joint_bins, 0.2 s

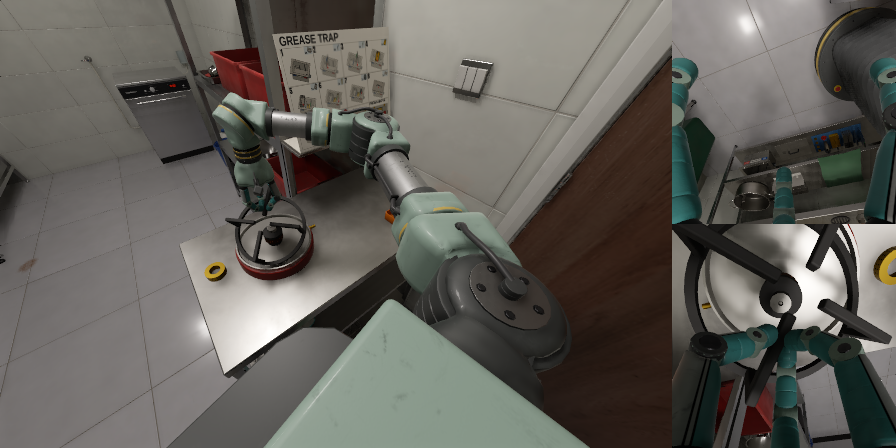R joints 92 42 -86 85 -129 117 149, 561 -271 189, 1 0 -100, 82 57 1, 2, tips 0 -14 145, 5 5 144, -4 5 145. L joints 105 64 -84 117 -123 131 -83, 404 331 271, 0 0 -100, 0 -100 0, 142, tips 0 82 147, 71 -41 147, -71 -41 147. Torso joints 361. Base. Head -47 45. Camera 83 -59 599, 49 -52 -70, -73 -69 0

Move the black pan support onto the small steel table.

141 130 126 130 131 139 123 89 128 128 128 128 128 128 128 128 128 128 128 128 128 128 128 128 255 128 128 128 128 128 128 128 128 128 128 128 128 128 128 128
